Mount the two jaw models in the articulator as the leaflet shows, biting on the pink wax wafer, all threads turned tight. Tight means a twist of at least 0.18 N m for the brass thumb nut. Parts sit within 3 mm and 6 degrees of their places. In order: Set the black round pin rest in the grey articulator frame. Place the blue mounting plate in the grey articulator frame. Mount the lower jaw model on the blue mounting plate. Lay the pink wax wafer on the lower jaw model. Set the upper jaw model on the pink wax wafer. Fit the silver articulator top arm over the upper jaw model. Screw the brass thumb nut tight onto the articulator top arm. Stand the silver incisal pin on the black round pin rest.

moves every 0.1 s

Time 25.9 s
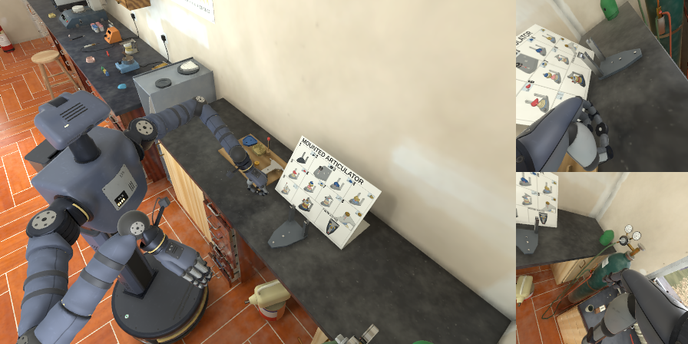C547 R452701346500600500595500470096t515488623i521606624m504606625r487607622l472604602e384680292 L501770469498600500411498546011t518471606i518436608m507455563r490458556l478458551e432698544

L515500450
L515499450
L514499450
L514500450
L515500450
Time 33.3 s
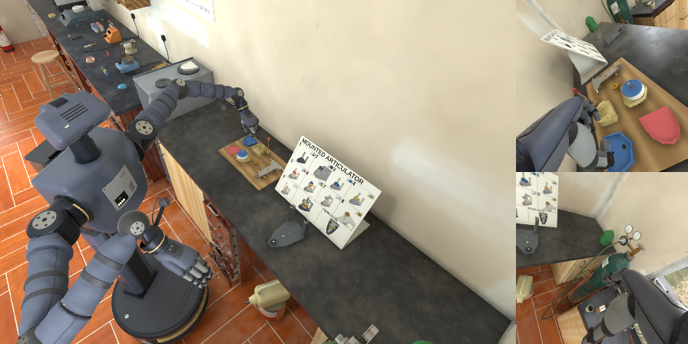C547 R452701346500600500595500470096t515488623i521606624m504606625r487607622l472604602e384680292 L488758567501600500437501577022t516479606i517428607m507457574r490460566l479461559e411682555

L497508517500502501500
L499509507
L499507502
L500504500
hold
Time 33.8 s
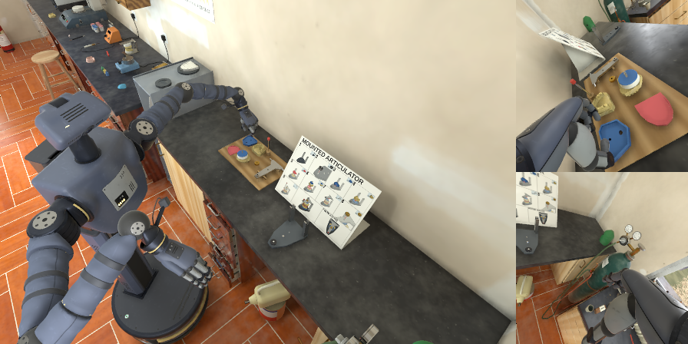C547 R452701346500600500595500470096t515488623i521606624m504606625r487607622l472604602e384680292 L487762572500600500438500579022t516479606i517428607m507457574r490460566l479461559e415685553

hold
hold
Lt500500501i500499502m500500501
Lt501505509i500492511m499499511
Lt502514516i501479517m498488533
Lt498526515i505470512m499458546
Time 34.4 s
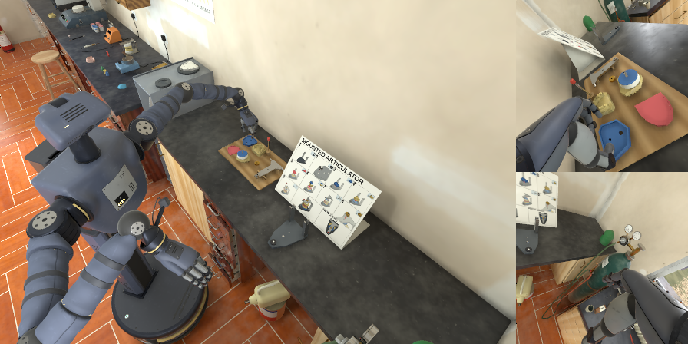C547 R452701346500600500595500470096t515488623i521606624m504606625r487607622l472604602e384680292 L487762572500600500438500579043t518489620i517410623m505451600r490460566l479461559e415685553

Lt499526508i506481505m501446537
Lt498518501i505493501m502458515
Li503499500m501479501
Lt499503499i501497499m500488499
hold
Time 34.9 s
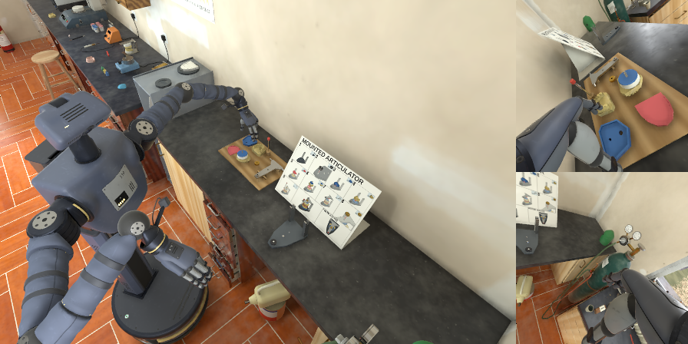C547 R452701346500600500595500470096t515488623i521606624m504606625r487607622l472604602e384680292 L487762572500600500438500579096t515512623i523395624m506396625r490460566l479461559e415685553

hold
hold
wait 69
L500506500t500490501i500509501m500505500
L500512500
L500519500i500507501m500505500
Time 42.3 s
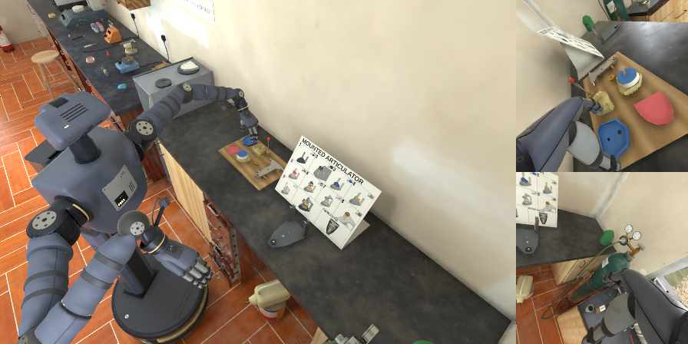C547 R452701346500600500595500470096t515488623i521606624m504606625r487607622l472604602e384680292 L487765572500600500438500579090t515504624i523402625m506398625r490460566l479461559e416686553

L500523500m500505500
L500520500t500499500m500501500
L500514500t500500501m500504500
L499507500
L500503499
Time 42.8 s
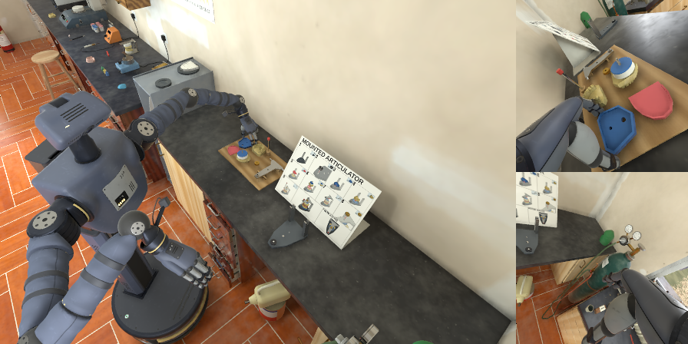C547 R452701346500600500595500470096t515488623i521606624m504606625r487607622l472604602e384680292 L487774572500600500438500579084t515503625i523404626m506403625r490460566l479461559e420691551

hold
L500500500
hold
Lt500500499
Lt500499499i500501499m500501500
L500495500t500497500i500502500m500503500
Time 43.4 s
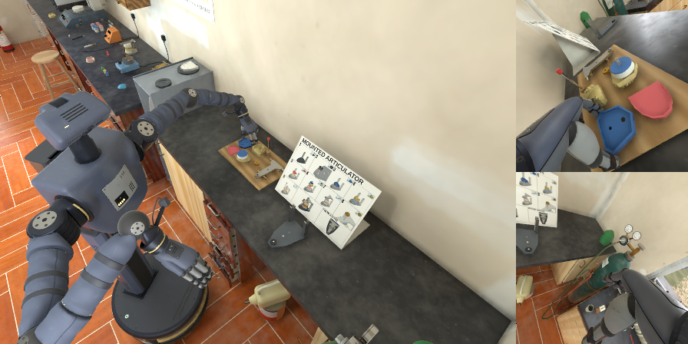C547 R452701346500600500595500470096t515488623i521606624m504606625r487607622l472604602e384680292 L487774572500600500438500579082t515501624i523405625m506405625r490460566l479461559e420691551

L499491499t499500500i500501500m500501500
L493489494
L487490489t500501500m500499500
L485497489
L488506491
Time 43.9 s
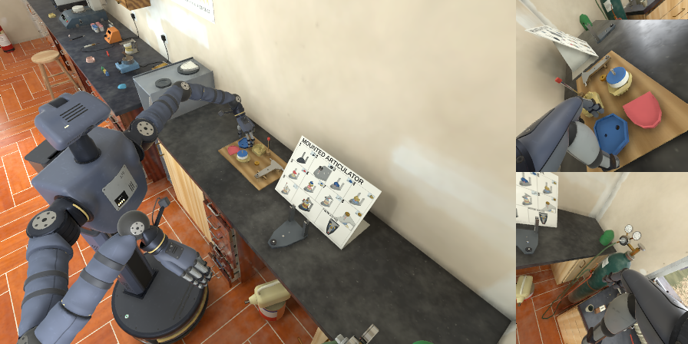C547 R452701346500600500595500470096t515488623i521606624m504606625r487607622l472604602e384680292 L482770568500600500438500579081t515502624i523405625m506405625r490460566l479461559e413684554

L494510495
L499509498500500500500
L501507500
hold
L499502499
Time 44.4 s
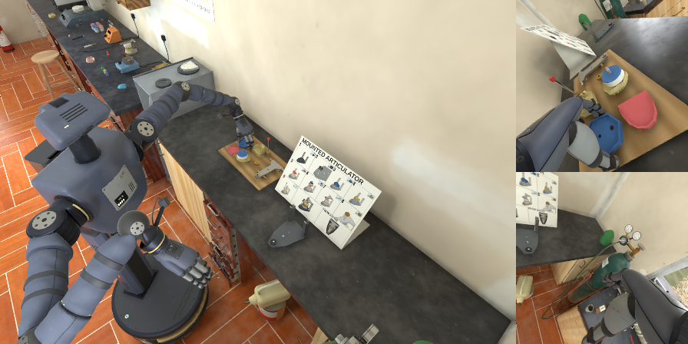C547 R452701346500600500595500470096t515488623i521606624m504606625r487607622l472604602e384680292 L482773567500600500438501578082t515502624i523405625m506405625r490460566l479461559e413684554

hold
L501502500
R500500500 Lm501499501
hold
Lt500496500i500504500m500505500
L500501499t500495500i500505500m500504500
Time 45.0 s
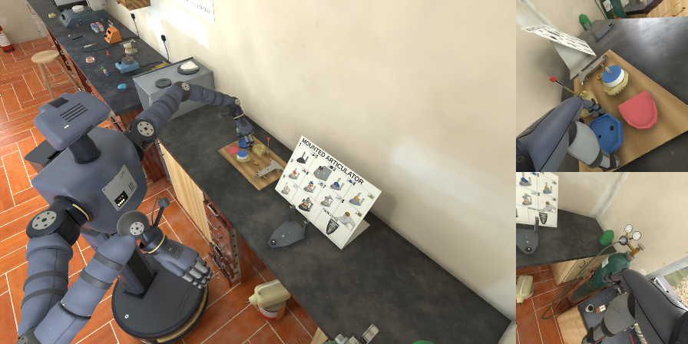C547 R452701346500600500595500470096t515488623i521606624m504606625r487607622l472604602e384680291 L482773567501600499438501578080t515501624i523406625m506405625r490460566l479461559e413684554

Lt500495500i501505500m500505500
L500500501t500496500i501505500m500505500
Lt500495500i500505500m500505500
R500500500 Lt499500500i500505500m500499500
Lt500501500i500505500m500499500
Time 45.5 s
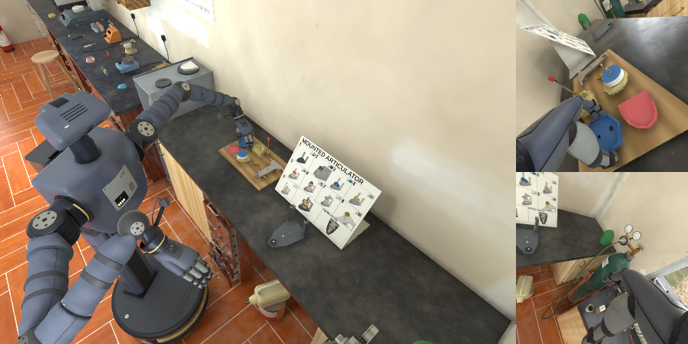C547 R452701346500600500595500470096t515488623i521606624m504606625r487607622l472604602e384680292 L482774567500600500438500579069t515496624i524414625m506410626r490460566l479461559e413684554

Lt500495500i500501500m500503500
Lt501488500i499502500m500506499r500500498l500500498
Lt501483500i499504500m500507499r500500497
L499499500t501486500i499506500r500500497l501500497
L499494500t500486500i500507500m500508500r500500497
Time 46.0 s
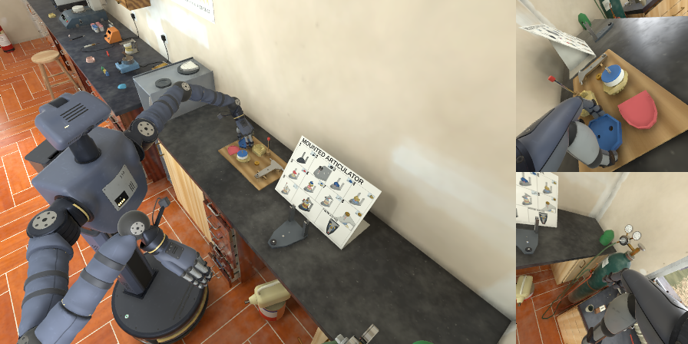C547 R452701346500600500595500470096t515488623i521606624m504606625r487607622l472604602e384680292 L482773567500600500438500579067t515494624i523414625m506411625r490460563l479461557e413684554

L500487500r500500497l501499498
L500475499r500500497l500500498
L500463498
L499456491r500499497l500500498
L499456481e476483504
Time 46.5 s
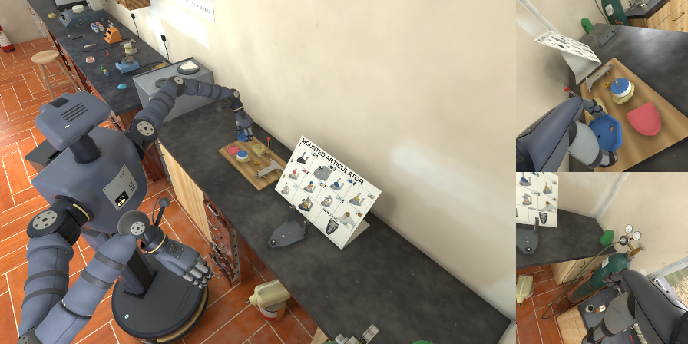C547 R452701346500600500595500470096t515488623i521606624m504606625r487607622l472604602e384680292 L482758565500600500438500579067t515495625i524415625m507411626r490460559l479460554e405677556

L499470465
L499486452500501500500t501486500r499499498l500499498
L498497446
L499500445499501500500
L499501445r500498499l500499499
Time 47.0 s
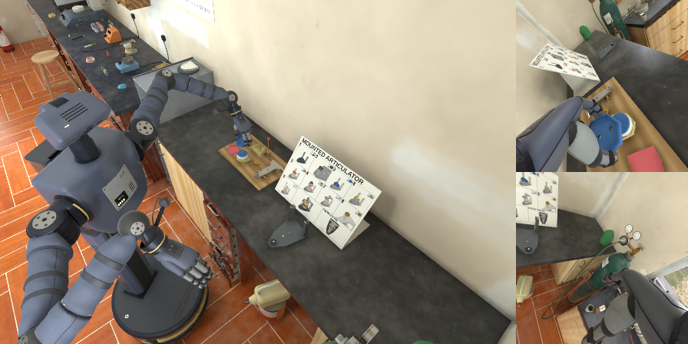C547 R452701346500600500595500470096t515488623i521606624m504606625r487607622l472604602e384680292 L481750541500600500439500579067t515495625i524415625m507411626r490458556l478459551e397671556

L498501446
L498501445500501499500
L499501445
L499501445499501500500
L500502445499501500500
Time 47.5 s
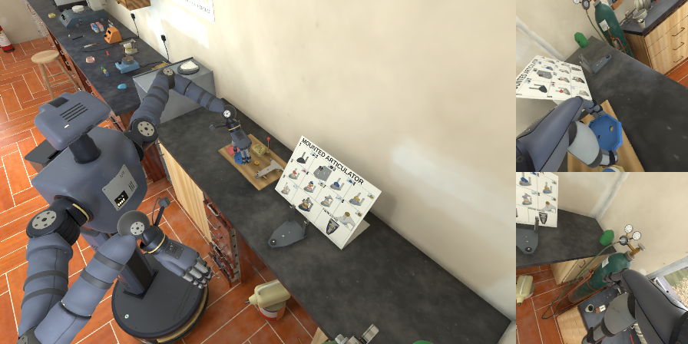C547 R452701346500600500595500470096t515488623i521606624m504606625r487607622l472604602e384680292 L480751511500600500440500580067t515495625i524415625m507411626r490457556l478458551e400669556

L502502445
L505502446500501500500
L509503446
L513504447499501500500
L517505448
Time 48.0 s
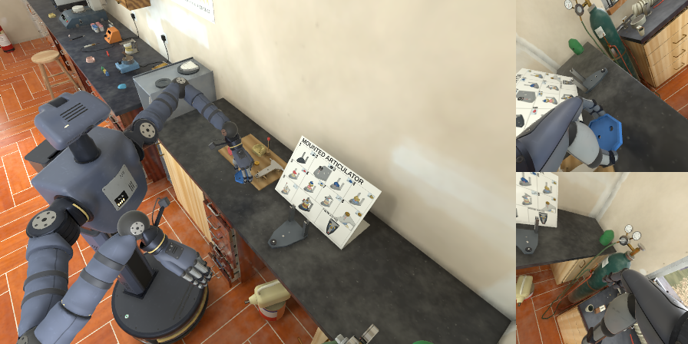C547 R452701346500600500595500470096t515488623i521606624m504606625r487607622l472604602e384680292 L483753481500600500442500581067t515495625i524415625m507411626r490457556l478458551e414682553

L520505450
L524505451500501499500
L527507453
L530507455
L533508458500501500500e538528462
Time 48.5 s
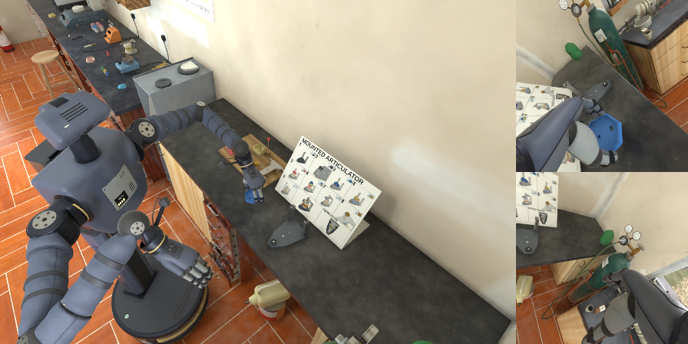C547 R452701346500600500595500470096t515488623i521606624m504606625r487607622l472604602e384680292 L496756455500600500443500582067t516495625i524415625m507411626r490457556l478458551e435706539

L536508460
L537508461500501499500
L537509462
L538509463500501499500
L537509464
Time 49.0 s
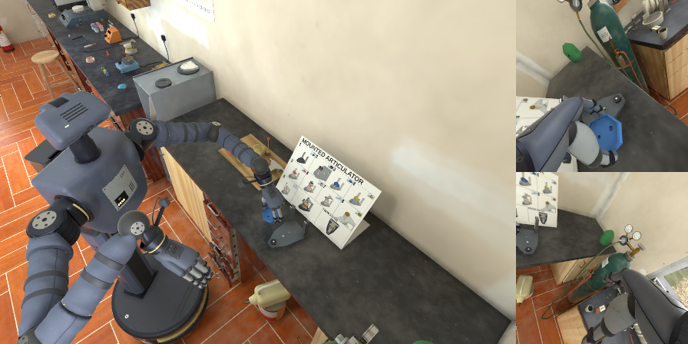C547 R452701346500600500595500470096t515488623i521606624m504606625r487607622l472604602e384680292 L516761434500600500445500583067t516495625i524415625m507411626r490457556l478458551e453716515

L534508467
L528508473
L522509480500501499500
L513510489
L506510496
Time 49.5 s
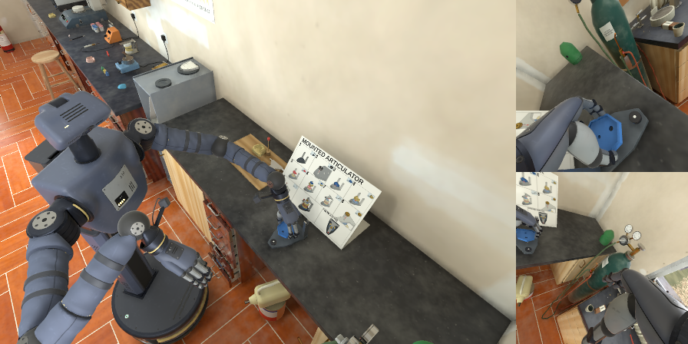C547 R452701346500600500595500470096t515488623i521606624m504606625r487607622l472604602e384680292 L529766420500600500446500584067t516495625i524415625m507411626r490457556l478458551e460717495

L502507500
L500504501
hold
hold
hold
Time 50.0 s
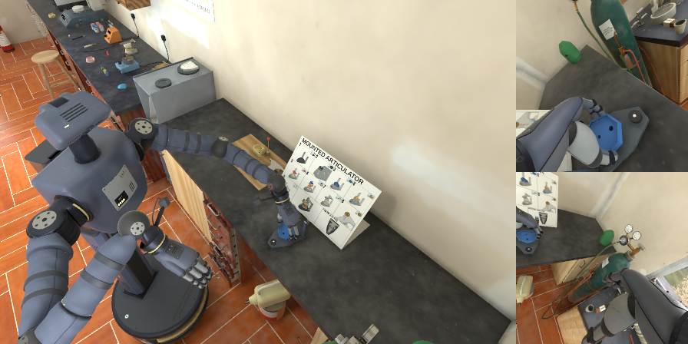C547 R452701346500600500595500470096t515488623i521606624m504606625r487607622l472604602e384680292 L530768420500600500446500584067t516495625i524415625m507411626r490457556l478458551e460718495

L500503499501500498500
L499506499
L499507499501500498500
L500505500
L500503500
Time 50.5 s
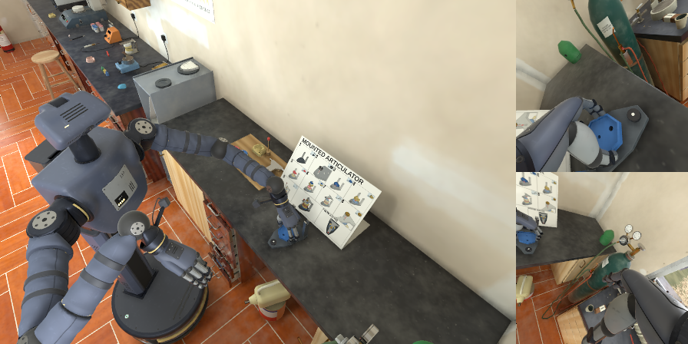C547 R452701346500600500595500470096t515488623i521606624m504606625r487607622l472604602e384680291 L530771419503600501446501584067t516495625i524415625m507411626r490457556l478458551e459719494

L500503500
L499503500
hold
L500503501
L501503500
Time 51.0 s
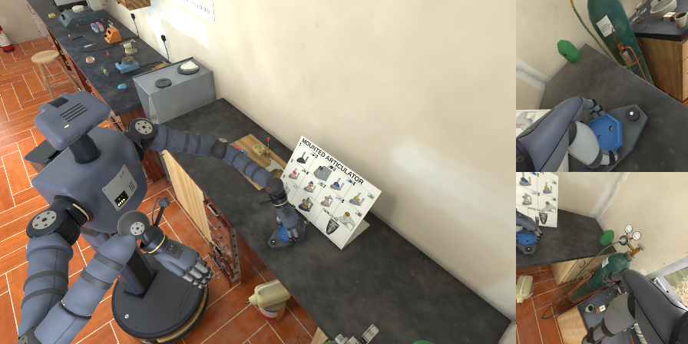C547 R452701346500600500595500470096t515488623i521606624m504606625r487607622l472604602e384680291 L530772420503600501446501584067t516495625i524415625m507411626r490457556l478458551e459720494

L500502500
hold
L500501500
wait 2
Lt500493500i500503500m500504500
Lt500501500i500501500m500501500
Lt500502500i500498500m500499500
Lt500502500i500497500m500497500
Lt500503500i500496500m500496500
Lt500505500i500492500m500494500r500501502l500501501
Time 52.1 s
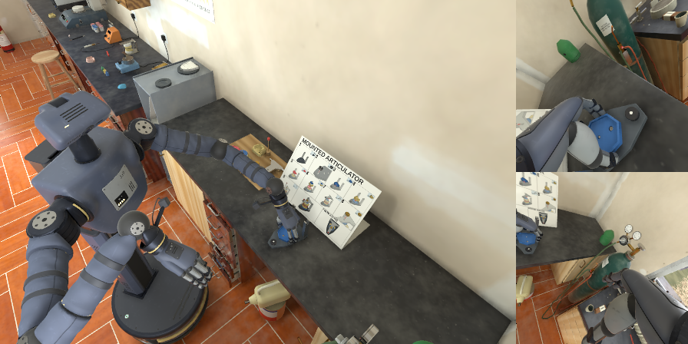C547 R452701346500600500595500470096t515488623i521606624m504606625r487607622l472604602e384680292 L530773420503600501446501584073t516498625i524412626m507409626r490457556l478458551e459720494

Lt500503500m500493500r500504504l501503503
Lr500501505l500501504
L500497500r500501503l500501503
L500492500m500501500r500499504l501500505
L498483502500495500500
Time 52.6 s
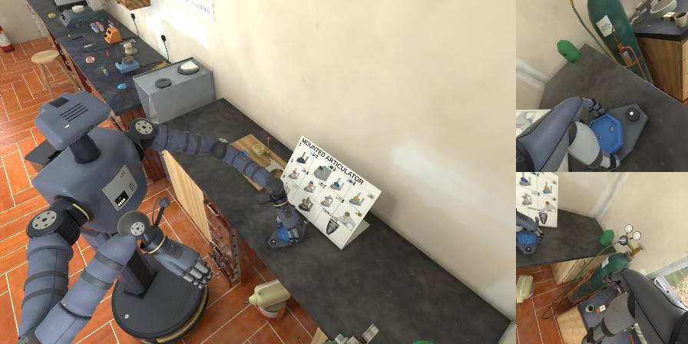C547 R452701346500600500595500470096t515488623i521606624m504606625r487607622l472604602e384680292 L530771419503600501446501584082t516501624i524405626m507403626r490459561l478461556e459720494

L495475506500486501500m500502500r500499503l501500504e500489516
L486475515500478501500r500500502l500500502
L474482527500472500500
L466490535500469500500r500501501
L464493539499468501500
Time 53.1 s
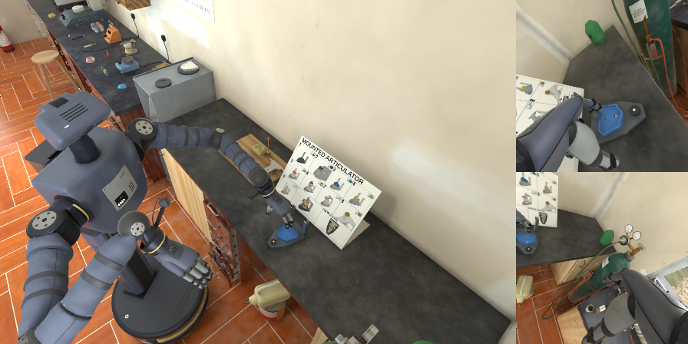C547 R452701346500600500595500470096t515488623i521606624m504606625r487607622l472604602e384680291 L520761430502600502416501555081t516501624i524405626m507405626r490459565l479461560e454717510

L464494539499468501500r500501501
L464495539500469501500
L465495540501468501500
L468495543501467501500
L472496545500467501500
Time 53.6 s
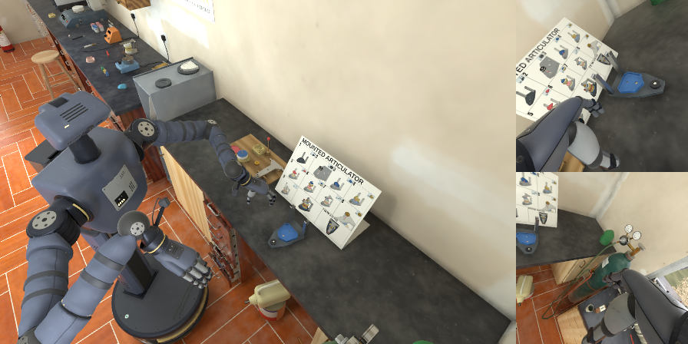C547 R452701346500600500595500470096t515488623i521606624m504606625r487607622l472604602e384680291 L501758452501600502400501498081t516501624i524405626m507405626r490460566l479461560e444717526

L476497548500466501500e486492519
L482498550500466501500
L487499552500466502500
L491500553500466502500
L496501554500466501500
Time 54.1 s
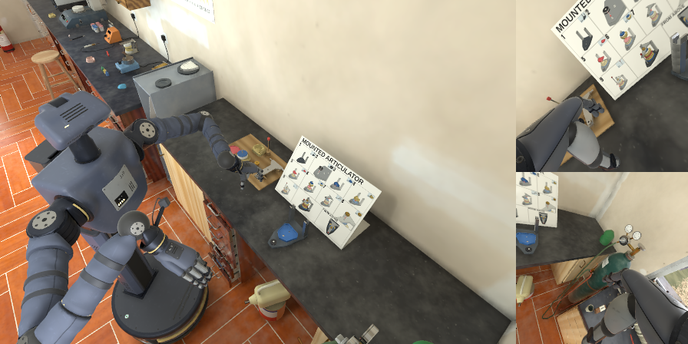C547 R452701346500600500595500470096t515488623i521606624m504606625r487607622l472604602e384680291 L493756477500600501417500444081t516501624i524405626m507405626r490460566l479461560e436712536

L501502554501467501500
L505502554501468501500
L507502553500468501500e494490508
L507502553500469500500
L508501553500469500500
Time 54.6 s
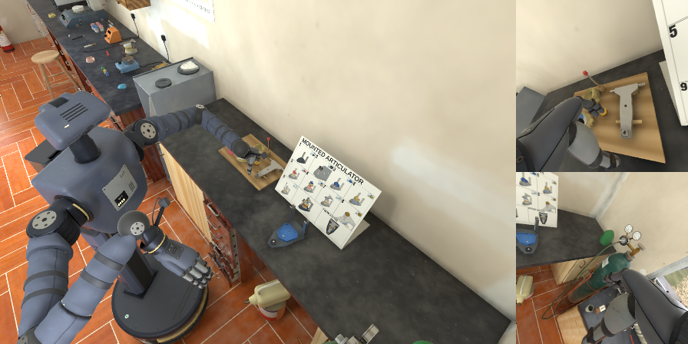C547 R452701346500600500595500470096t515488623i521606624m504606625r487607622l472604602e384680291 L495757509499600500470500405081t516501624i524405626m507405626r490460566l479461560e431707542

L507502554500469500500
L507502553501469500500
L507502553501469500500
L508502551500470500500
L507501549501472500500
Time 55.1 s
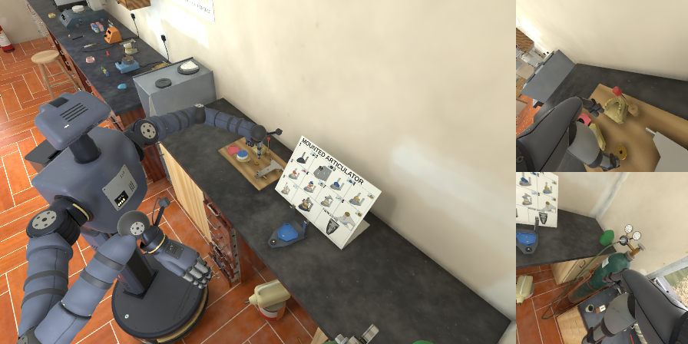C547 R452701346500600500595500470096t515488623i521606624m504606625r487607622l472604602e384680291 L500758537499600499528499404081t516501624i524405626m507405626r490460566l479461560e432707541

L506503541501475500500
L505506530501480499500
L503508518501485499500
L501509509501489500500
L500508502501494500500
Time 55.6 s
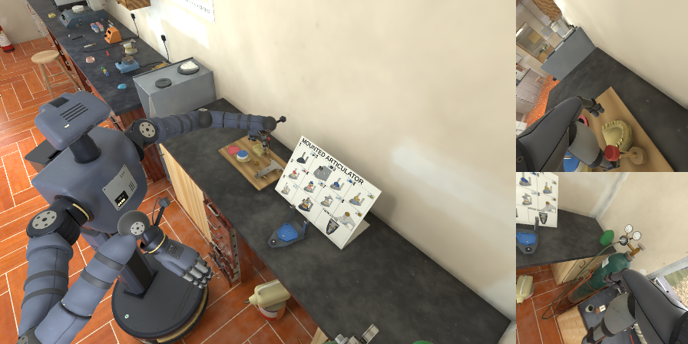C547 R452701346500600500595500470096t515488623i521606624m504606625r487607622l472604602e384680291 L502762552499600499559500419081t516501624i524405626m507405626r490460566l479461560e437710536

L500505500501497500500
hold
L500501500
hold
hold
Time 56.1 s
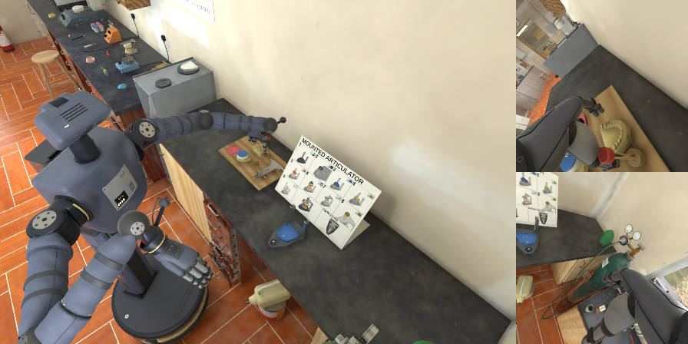C547 R452701346500600500595500470096t515488623i521606624m504606625r487607622l472604602e384680291 L502764552499600500561501421081t516501624i524405626m507405626r490460566l479461560e438711535

hold
L500503500500498500500t500498500i500501500
L501508499500497499500t500493501i499503501m499503500r500500499l500500499
L501514499t499498500i499500500m500501500r499500500l501500500e502502498
L500518500500499500500t500495500i500503500m500503499r500500499l500500499
L500515500t500501500i500498500m500501500r500500501l500500501
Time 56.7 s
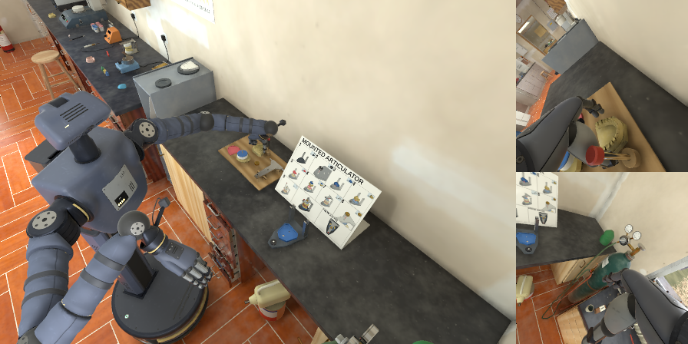C547 R452701346500600500595500470096t515488623i521606624m504606625r487607622l472604602e384680292 L502769552500600500564500423075t515497625i523407626m506407625r490460566l479461559e439712534

L500511499t500503500i500500499
L500506500m500499500
L500503500i500501500
hold
hold
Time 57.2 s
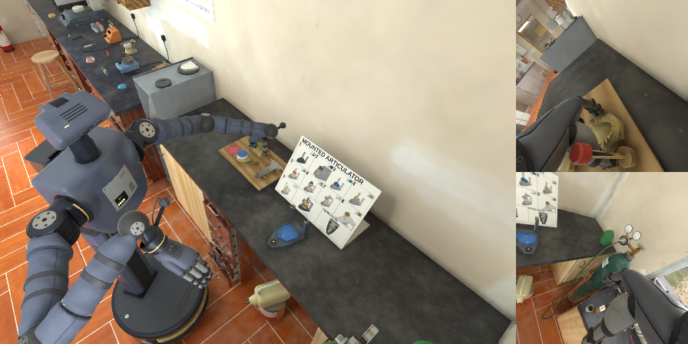C547 R452701346500600500595500470096t515488623i521606624m504606625r487607622l472604602e384680292 L502772552500600500564500423078t515499625i523407626m506407625r490460566l478461560e439714532

hold
Lt500498500i500503500m500504500
Lt500497500m500505500
Li500503500m500505500
Lt500497500i500504500m500505500
Lm500505500
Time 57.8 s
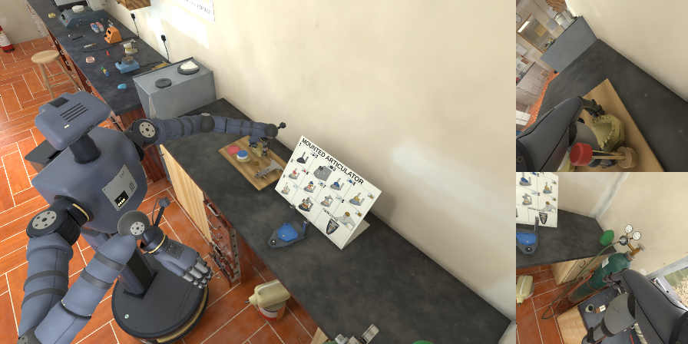C547 R452701346500600500595500470096t515488623i521606624m504606625r487607622l472604602e384680292 L502772552500600500564500423068t515496625i523412626m506413625r490460566l478461560e439714532

Lt500498500i500504500m500499500
Lt500497500i500504500m500498500
Lt500502500i500504500
Li500504500
Li500504500
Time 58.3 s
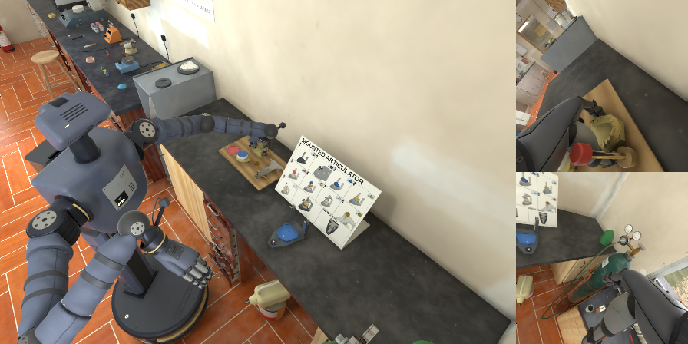C547 R452701346500600500595500470096t515488623i521606624m504606625r487607622l472604602e384680292 L502772552500600500564500423067t515497625i523418626m506412625r490460566l478461560e439714532

Lt500497500i500501500m500502500r500500499l500500499
Lt500491500i500502500m500505500r500500497l500500498
Lt500485499i500504499m500507499l501500497
Li500505499r500500497
L500498500t501486499i499508499m500508499r500500497l501499497
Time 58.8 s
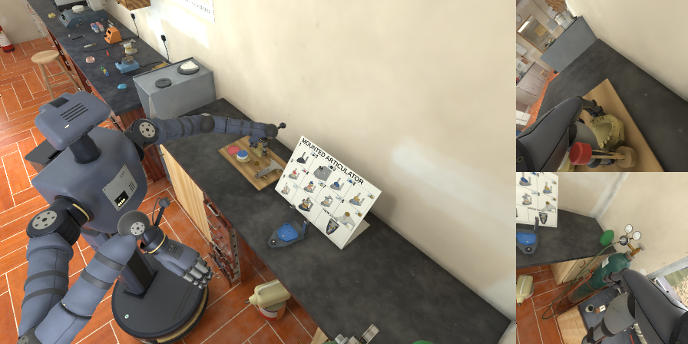C547 R452701346500600500595500470096t515488623i521606624m504606625r487607622l472604602e384680292 L502772552500600500564500423062t515493624i524418625m507414625r490460563l479461557e439714532

L500493500t501486499i499510499m500509499r500500497
L499486499500502500500r500500497l500500498
L499476496500510500500r500500497l500500498
L499469489499519500500
L497475472499527500500t501484500i500508500r500499497l500499498
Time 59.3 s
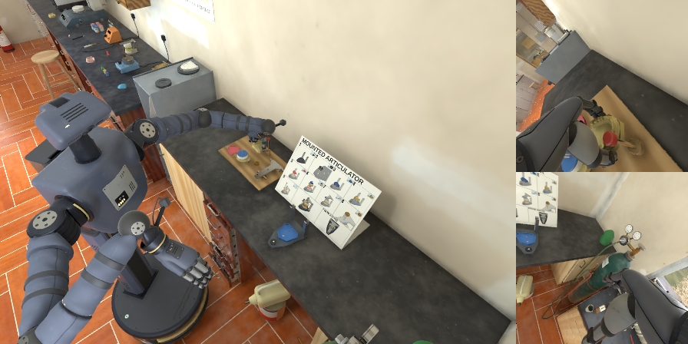C547 R452701346500600500595500470096t515488623i521606624m504606625r487607622l472604602e384680292 L502762548500600500547500412061t515494624i523419625m507415625r490460559l479460553e436710537

L495486455500531501500
L495495446500532501500
L496498444500531501500r500499499l500499498
L496500443499531501500e500500500
L496500443499531501500e503500498
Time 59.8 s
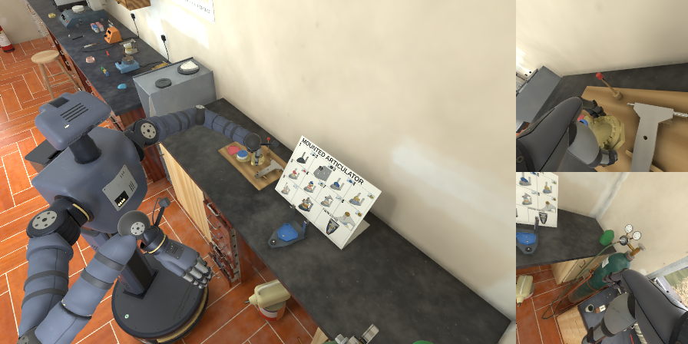C547 R452701346500600500595500470096t515488623i521606624m504606625r487607622l472604602e384680292 L499760519499600501490500401061t515493625i524420626m507415625r490458556l478458551e432708541

L495499444500531501500t501484499r499498499e505505495
L495499443500531500500e506509492
L496499444499531500500e508509490
L498499444499531501500e510509488
L500499444500531501500e513510485
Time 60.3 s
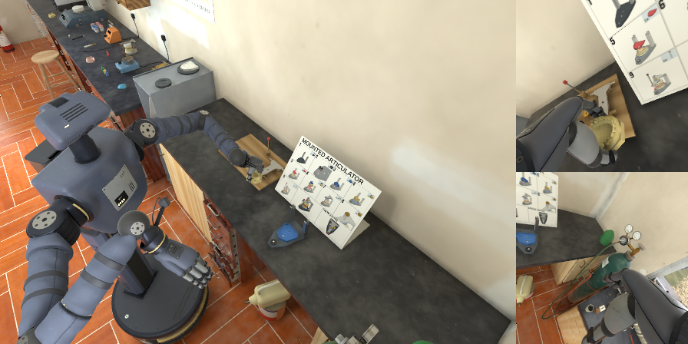C547 R452701346500600500595500470096t515488623i521606624m504606625r487607622l472604602e384680292 L497759488498600502436500423061t515493625i524419626m507415625r490457556l478458550e436712536

L503499444500532500500
L506499444500532500500
L509499445500532500500
L512499446500532500500
L516499447500532500500
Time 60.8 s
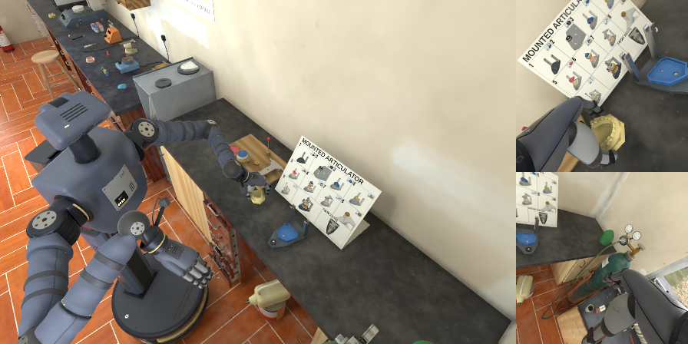C547 R452701346500600500595500470096t515488623i521606624m504606625r487607622l472604602e384680291 L501759458499600504404500473061t516493625i524419626m507415625r490457556l478458550e444718525

L519499447500531500500e518502477
L521499448500531500500
L524499449499531500500
L525499450499531500500
L526499451499531500500
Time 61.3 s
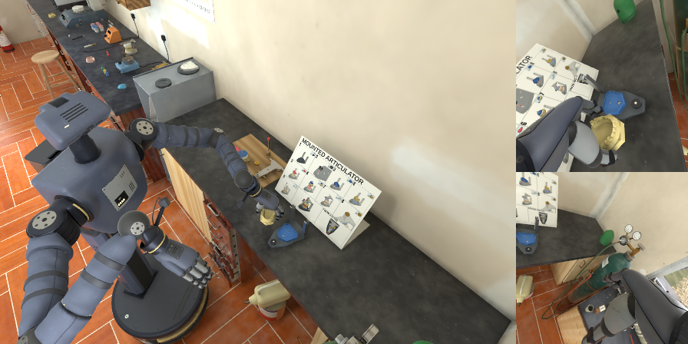C547 R452701346500600500595500470096t515488623i521606624m504606625r487607622l472604602e384680292 L513759430501600505405499532061t516493625i524419626m507415625r490457556l478458550e454719510

L527500453499531499500
L529504465499531499500
L530509481500531499500
L527512498500525500500
L523513509499519500500
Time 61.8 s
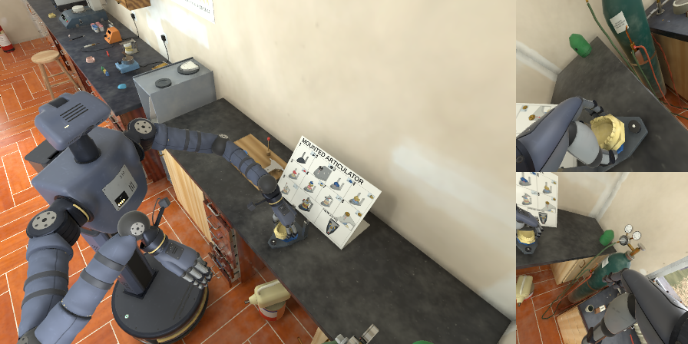C547 R452701346500600500595500470096t515488623i521606624m504606625r487607622l472604602e384680292 L527763418503600505435499576061t516493625i524419626m507415625r490457556l478458550e460716497

L516510511498512499500
L510506509499507499500
L505503505500504500500
L502501502500502500500
hold
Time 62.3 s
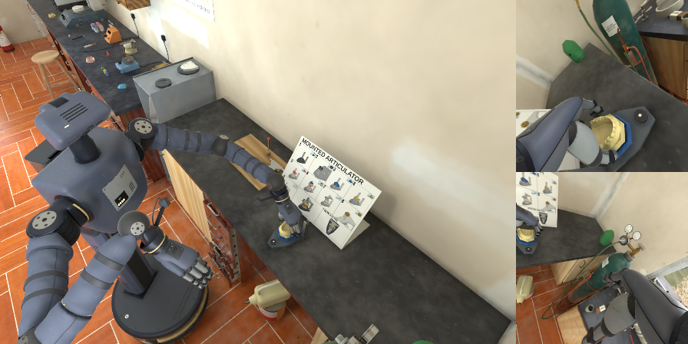C547 R452701346500600500595500470096t515488623i521606624m504606625r487607622l472604602e384680292 L532766421505600503443500582061t516493625i524419626m507415625r490457556l478458550e461716495

L500500501
hold
hold
L501503499
L501506499
L500506499
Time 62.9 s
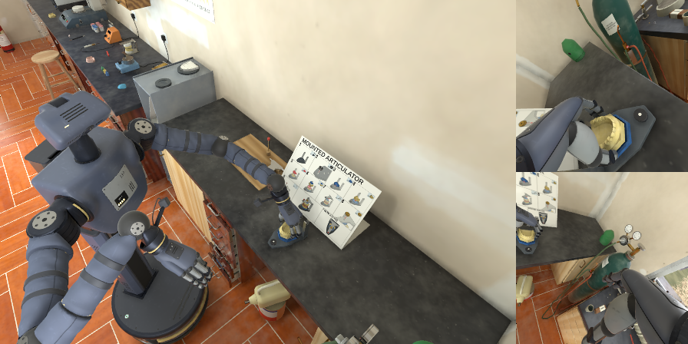C547 R452701346500600500595500470096t515488623i521606624m504606625r487607622l472604602e384680291 L532768421505600503443500582061t516493625i524419626m507415625r490457556l478458550e460717495

L500504500500501500500
L499503500
hold
L499500499
L499500499499500501500
